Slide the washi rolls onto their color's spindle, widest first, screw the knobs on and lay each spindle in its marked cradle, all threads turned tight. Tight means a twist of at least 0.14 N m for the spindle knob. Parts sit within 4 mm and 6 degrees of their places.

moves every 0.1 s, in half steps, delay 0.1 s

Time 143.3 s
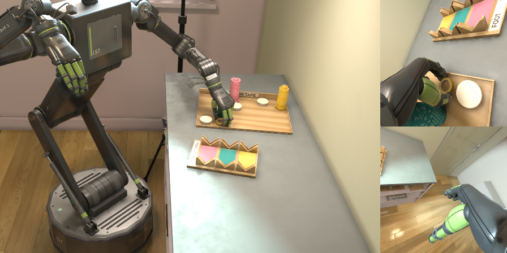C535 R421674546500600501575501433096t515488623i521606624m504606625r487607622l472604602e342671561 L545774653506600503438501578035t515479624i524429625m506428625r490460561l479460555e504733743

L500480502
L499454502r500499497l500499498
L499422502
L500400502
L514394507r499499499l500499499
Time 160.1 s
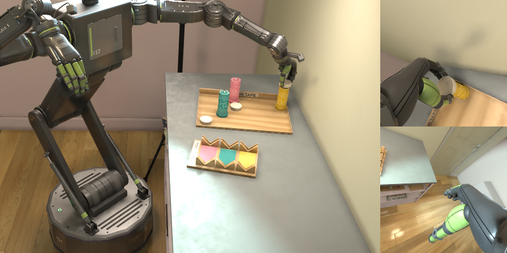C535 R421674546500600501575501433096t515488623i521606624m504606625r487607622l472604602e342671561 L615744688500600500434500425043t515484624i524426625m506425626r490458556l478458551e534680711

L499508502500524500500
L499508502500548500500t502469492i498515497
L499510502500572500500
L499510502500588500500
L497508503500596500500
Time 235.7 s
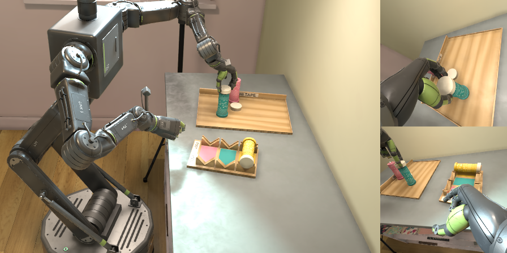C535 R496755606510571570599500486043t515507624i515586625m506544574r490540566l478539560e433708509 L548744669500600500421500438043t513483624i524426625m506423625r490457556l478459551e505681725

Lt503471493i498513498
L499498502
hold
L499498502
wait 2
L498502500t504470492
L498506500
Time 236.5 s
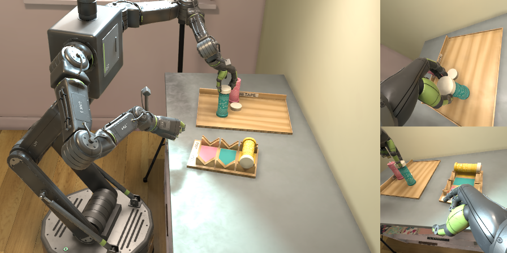C535 R496755606510571570599500486043t515507624i515586625m506544574r490540566l478539560e433708509 L548744669500600500421500438043t514483624i524425625m506423625r490457556l478459551e505681726

L499508502
L499508502500504500500
L497508503500526502500e492496516
L496508501500552502500e478494538
L496508501500578500500e461494561
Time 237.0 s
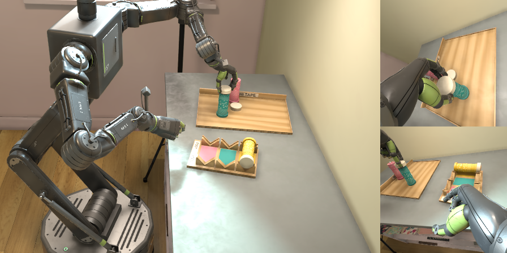C535 R496755606510571570599500486043t515507624i515586625m506544574r490540566l478539560e433708509 L548744669500600500414500449043t516483624i524425625m506424625r490457556l478459551e504680727

L494508501500594500500e449496572
L492508502500602502500e444496569
L494508501500602502500e448498559
L494508501500592500500t500470492i498514497e460488538
L492508502500578500500e479468517
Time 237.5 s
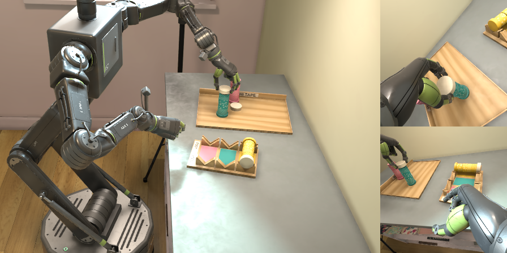C535 R496754607510571570599500486043t515507624i515586625m506544574r490540566l478539560e433708509 L548745669500600500408500540043t516483624i524426625m506424625r490457556l478459551e490677745

L492508502500570502500e488468509
L497508503500566502500e495482503
L497508505500564500500
L497508505500562500500
L497508505500564502500
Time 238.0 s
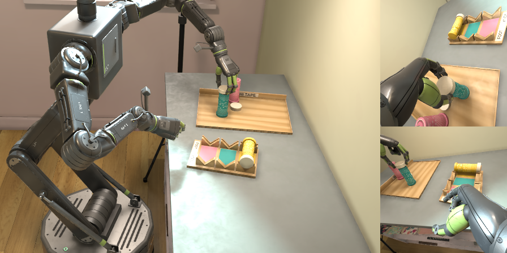C535 R496754606510571570599500486043t515507624i515586625m506544574r490540566l478539560e433708509 L547745669500600500443500582043t515483624i523426625m506424625r490457556l478459551e489673746

R500500500 L499508502500570502500
L499506502500572500500
L497508503500582500500e536524463
L497508503500594500500e549518445
L499508502502602500500e555514428
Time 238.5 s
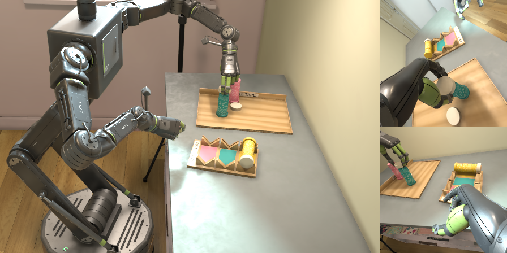C535 R496754606510571570599500486043t515507624i515586625m506544574r490540566l478539560e433708509 L547745670500600500508500600043t515483624i523426625m506424625r490457556l478459551e494679741

L499508502502604500500
L500508502502604500500
L500508502502604500500e549512404
L500508502502606500500e543500402
L500508502502604500500
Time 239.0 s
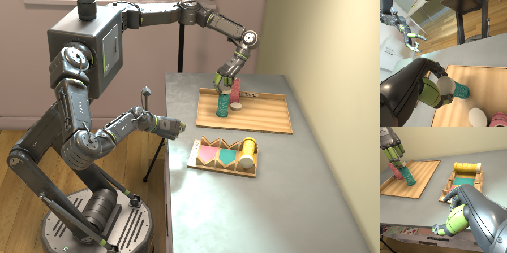C535 R496755606510571570599500486043t515507624i515586625m506544574r490540566l478539560e433708509 L547745670500600499586500551043t515483624i523426625m506424625r490457556l478459551e508682719

L500508502502604500500
L500508502502604500500
L502508500502592500500e510488455
L500508500502574500500
L500508500502546500500
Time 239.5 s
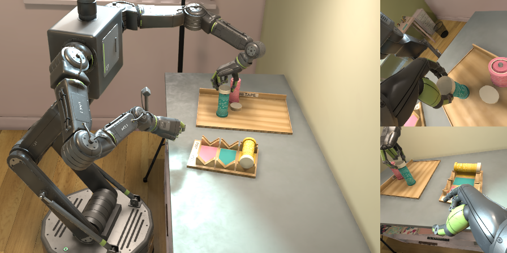C535 R496755606510571570599500486043t515507624i515586625m506544574r490540566l478539560e433708509 L548745670500600500593500464043t515483624i523426625m506424625r490457556l478459551e513681702

L500508500500520500500
L498508500
hold
L498508500500500498500
L498494500
L496476499
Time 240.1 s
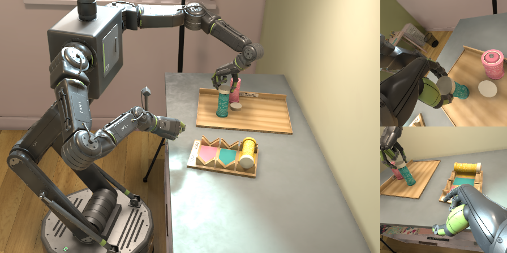C535 R496755606510571570599500486043t515507624i515586625m506544574r490540566l478539560e433708509 L548745670500600500587500451043t515483624i523426625m506424625r490457556l478459551e513679700

L478466487500490500500
L454468470500474500500
L437476459500464500500e495490524
L429484453498462500500e494492526
R505506511506500499500 L429488451498462500500e493492524
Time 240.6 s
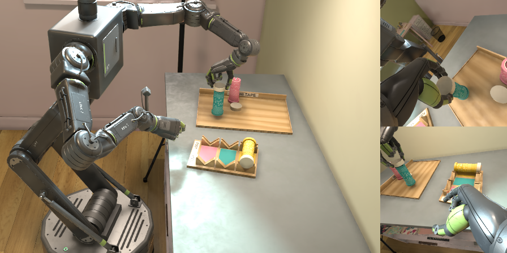C535 R496754606510571570599500486043t515507624i515586625m506544574r490540566l478539560e433708509 L538738663500600501595500469043t514483624i523426625m506424625r490457556l478459551e512676706

R515516527512500499500 L429490451498464500500
R527528545518500498500 L429488451500462500500
R538538559524500496500 L429486451498462500500
R532544558524500496500 L429488451498462500500
R522540548516502498500 L429488451498462500500e496494511
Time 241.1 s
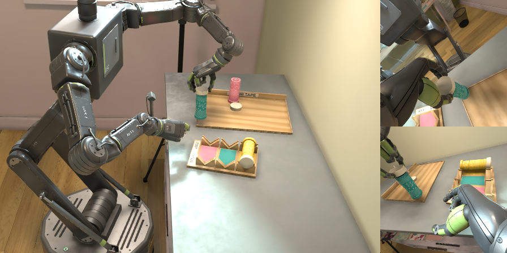C535 R502760615511561578599500486043t515507624i515586625m506544574r490540566l478539560e436719515 L521736651500600500600500499043t514483624i523426625m506424625r490457556l478459551e511675711

R512538534508502498500 L436490455499468502500e497492507
R506534525 L449492465499476502500
R501522514502500500500 L470494478498486500500
R499508506 L488496491
L498498499500498500500
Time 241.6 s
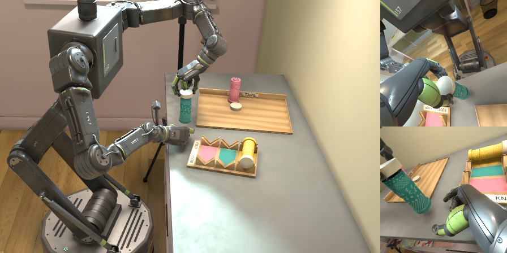C535 R506770624512554583599500486043t515507624i515586625m506544574r490540566l478539560e437731524 L507734641500600500597500524043t514483624i523426625m506424625r490457556l478459551e510674713

hold
hold
hold
L496514501
L496534501
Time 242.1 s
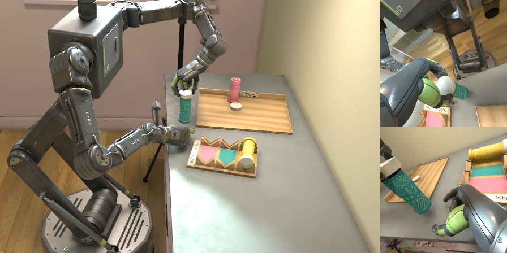C535 R506770625512554583599500486043t515507624i515586625m506544574r490540566l478539560e437731525 L507735641500600500597500525043t514483624i523426625m506424625r490457556l478459551e510675713

L494542501
L494540499
L496530499
L498518500t501477495i499510498m500512497e501502496
R500500510492500500500e522494505 L499508502t500492499i500503499m500504499e500498498
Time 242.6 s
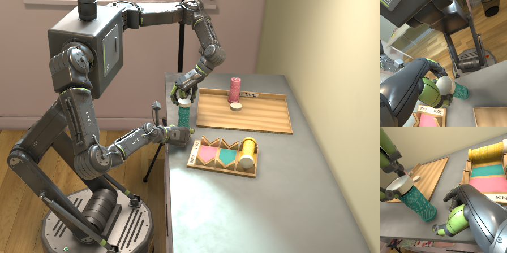C535 R506770625512554583599500486043t515507624i515586625m506544574r490540566l478539560e437731524 L506745641499600500597500525043t514483624i523426625m506424625r490457556l478459551e510680712

R501502520484500502500e540492511 L498500500t500501500i500499500m500499500
R503504530480500503500e548494522 Lt500503500i500497500m500497500
R502506534478500503500e552498529 L499498502500496500500t500504500i500495500m500495500
R503504532480500501500 L498498500500476500500t501510500i500488500m500489500r500502504l500501502
R502506528484500502500 L498498500500450500500t501508500i500491500m500493500r500501503l500502505
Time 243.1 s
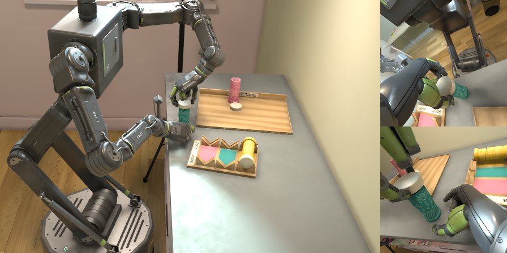C535 R506772630511565575599500486043t515507624i515586625m506544574r490540566l478539560e446730529 L506746641500600500596500526050t514486624i524422625m506420625r490457556l478459551e510679712

R500506525 L496498501498426499500t501504500i500495500r500502507l500501504e475492559
R499506521 L496498501498410499500r500500504
R500506518 L498496500498400500500t500499500m500501500r500500504l501500502
R500504518 L498498499498402500500r500500502e464474556
R500502510 L497498497500418500500r500500502l500500502e474458537
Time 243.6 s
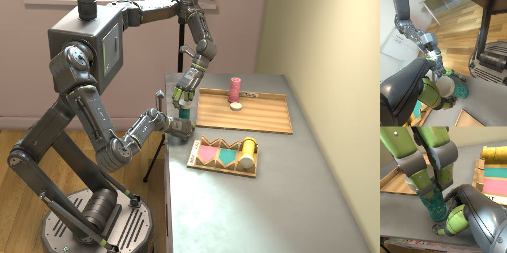C535 R507774637510570570599500486043t515507624i515586625m506544574r490540566l478539560e452733536 L506746641500600500549500587064t515493624i524414625m506414625r490459563l478460556e501676731

L497496497500434502500r500500502l500500502e485454514
L499496496498442500500r500500502
L497498497498444500500r500501501e493458496
R498498500 L496498499500448502500l500500501
L498498499500448500500
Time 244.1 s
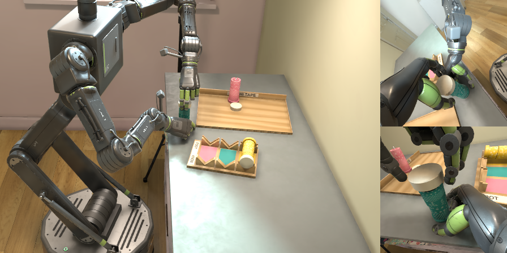C535 R507775638510570570599500486043t515507624i515586625m506544574r490540566l478539560e452733536 L506746641500600500496500600064t515493624i524414625m506414625r490459566l478460559e498666733

L500498498500448500500
R498498500498500499500 L500498498500440500500l501501500
L501498498500426500500
R498498499500500500500 L503498495500416498500
L501498496500408498500e543532437
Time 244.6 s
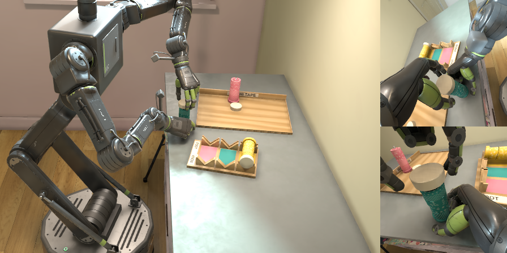C535 R507775638510571570599500486043t515507624i515586625m506544574r490540566l478539560e452733536 L506746641499600500444499583064t515493624i524414625m506414625r490460566l479461559e499673733

R500498498 L501498496500404500500
Re500500502 L501498496500400500500e548524398
L501500498500400500500
L501498498500400500500e533506387
Re500500500 L500498498502400501500e524464383
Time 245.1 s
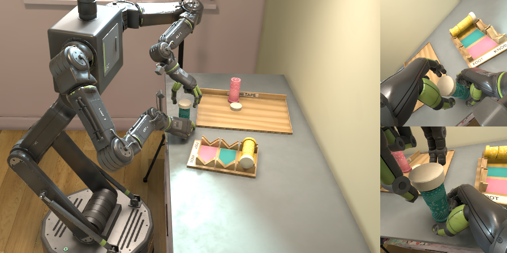C535 R507775638510571570599500486043t515507624i515586625m506544574r490540566l478539560e452733536 L507746640500600499400500507064t515493624i524414625m506414625r490460566l479461559e511682711

L500498498502402501500e514432392
L500498500502404501500e500426403
L500496502502418501500e494442430
L500496502502440500500
L500498502500470500500
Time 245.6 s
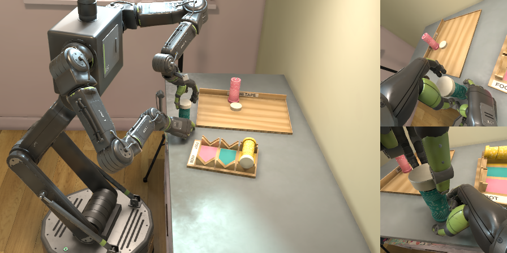C535 R507775638510571570599500486043t515507624i515586625m506544574r490540566l478539560e452733536 L507746639500600500430500428064t515493624i524414625m506414625r490460566l479461559e513668686

hold
hold
L498498500500500500500
Rt500508500i500492500 L496498501t500492500i500509500m500508500
R502500500t500511500i500488500 L495498503t500488500i500513500m500512500
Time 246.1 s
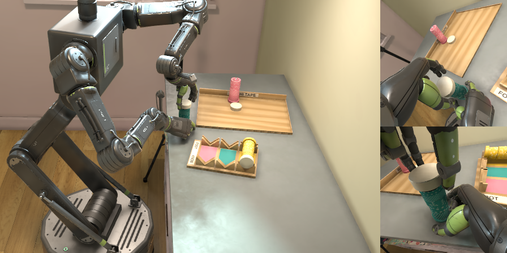C535 R507775638510571570599500486043t515507624i515586625m506544574r490540566l478539560e452733536 L508746639500600500441500419064t515493624i524414625m506414625r490460566l479461559e513668684

R502502500t500511500i500488500 L495498505500500502500t500488500i500512500m500512500
Rt500509500i500495500 Lt500491500i500505500m500505500
R500500502t500505499i501493499m500500499 L496498501t500494499m500503499
Rt501517497i502482496m500500497r500500497l501501498 Lt501483497i499507499m500508497r500500498l500499498
Rt502527493i504472492 Lt502472493i498513497m500514495r500500497l500500497
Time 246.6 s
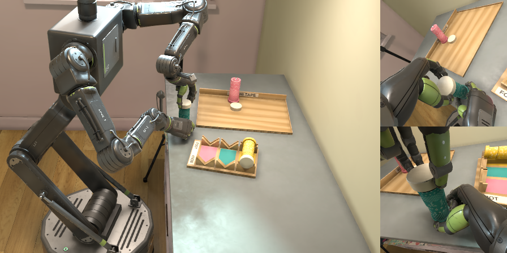C535 R508775638510571570599500486031t515515625i515577626m506544574r490540566l478539560e452733536 L507745640500600500441500419046t515485625i524424625m506423626r490460566l479461559e513668685

Rt502529493i504472492m500500497r500500497l501500497 Lt502471493i498515497m500515495r500500497l501500497
Rt502532492i504470492m500500497r500500497l501500498 Lt502470492i498517497m500517495r500500497l501500497
R498498500t502531492m500500497l501500498 Lr500500497
Rm500500497r500500497l500500498 L499498502500508500500r500500497l500500498
Ri502470491m500500497r500500497l500500498 L498498500500532500500i498515497r500500497l500500498e497484507
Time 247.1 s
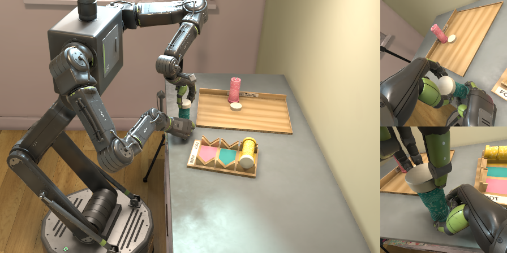C535 R508775638510571570599500486029t516516624i517575626m506544568r490540561l479540555e452733536 L507746640500600500439500421043t516483624i524426625m506424625r490460560l479461555e513668685

L498498500500560500500
Rm500500497r500501497l500501498 L498498500500586500500r500499498l500499498
L498498500500602500500e491468560
Rm500500497l500501498 L498498500500608500500
L498498500500610500500t501470492r499499499l500499499e479472595
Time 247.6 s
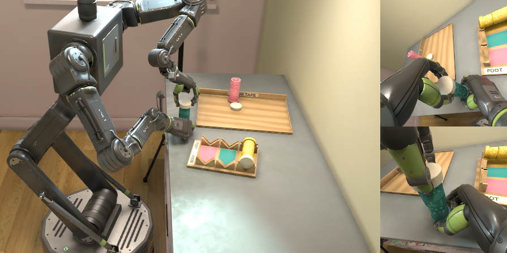C535 R508775638510571570599500486029t515516624i514575625m506544565r490541557l478541553e452733536 L507746640499600500402499478043t516483624i524426625m506424625r491459558l479460552e512663692

Rm500501498r500501499l500501499 L496498501498610499500e470474608
L496498501498610499500
L496498499500610500500r500499499l500499499e456476594
Rr499501499 L498498499500602500500
L500498500498574499500e472464529
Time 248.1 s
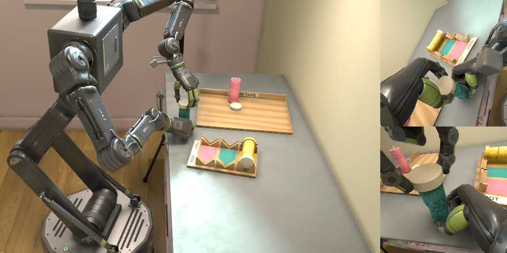C535 R508775638511571570599500485029t515516624i514575625m506545562r490542556l478542551e452733536 L506746640500600501431499572043t516483624i524426625m506424625r490458557l478458551e504656718

L500498500498548500500
L500498498500538500500e492474494
L500498498500536500500e494482493
R498500500 L498498500500536500500e496486493
L498498500500534500500e499494496
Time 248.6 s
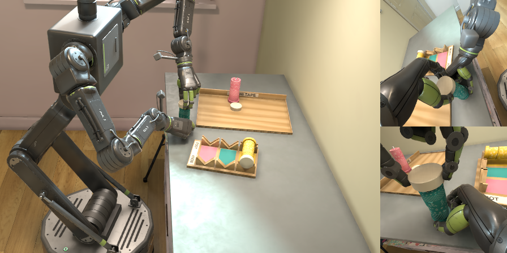C535 R508775638511571570599500486029t515516624i514575625m506545562r490542556l478542551e452733536 L506746640499600501473499596043t516483624i524426625m506424625r490458556l478458551e499647720

L500498500500530500500e500502500
L498498500500526498500e500504502
L498498499500524498500e504512507
L500498498500524498500
L498498499500524500500t500470492r500499499
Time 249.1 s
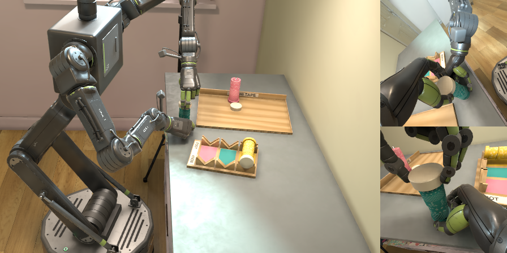C535 R508775638510571570599500486029t516516624i514575625m506545562r490542556l478542551e452733536 L506746640500600501494499600043t516483624i524426625m506424625r490458556l478458551e500648720

Rt501530492r500501500 L498498500498524500500
L498498500498524500500
L498498500500524498500
L498498499500528498500
L498500500500550500500
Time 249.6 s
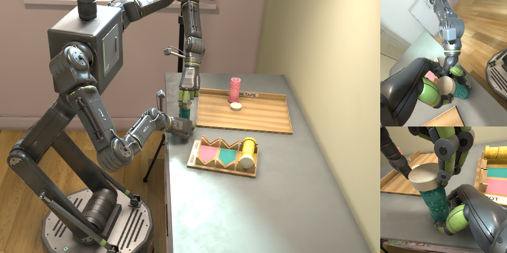C535 R508775638510571570599500485029t516516624i514575625m506545562r490543556l478542551e452733536 L506746640500600501517499599043t515483624i524426625m506424625r490457556l478458550e501660728

L498500500500576500500
L498498500500592500500e530548460
Rt500531492 L498500500500602500500
L498500499500610500500e539524419
L498500499500610500500e534506410
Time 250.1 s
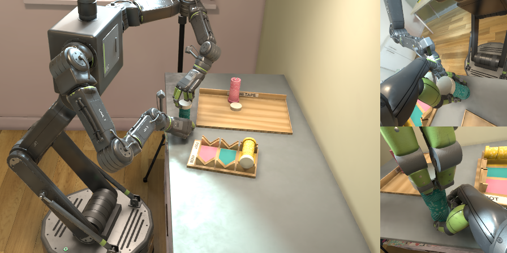C535 R508775638511571570599500485029t515516624i514575625m506545562r490543556l478542551e452733536 L506746640499600500581500559043t515483624i524426625m506424625r490457556l478458550e507673721

L498500499500612498500
L498500500501612498500e522502409
L498500500501612498500
L500500500502610500500e509494418
L500500500501600498500
